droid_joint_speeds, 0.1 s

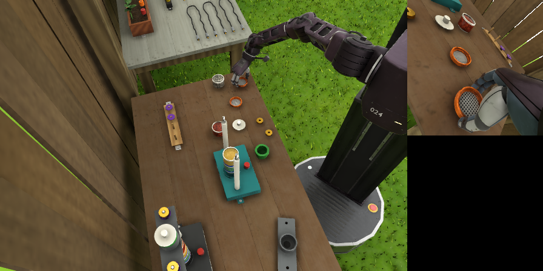R joints 116 134 -142 51 -36 48 83, 15 -620 29, 0 0 -100, 98 -19 0, 52, tips 13 7 104, 20 71 105, 5 72 105, -8 34 53, -18 33 47. Torso joints 697. Base. Camera 802 9 1099, -34 -43 -83, -67 73 -10

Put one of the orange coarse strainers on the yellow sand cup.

[-0.75, 0.07, 0.29, 1.24, -0.13, -0.62, 0.60, 0.54, 0.000, 0.000, 0.000, 0.000, 0.000, 0.000, 0.000, 0.000, 0.000, 0.000, 0.000, 0.000, 0.000, 0.000, 0.000, -0.017, 0.000, 0.000, 0.00]
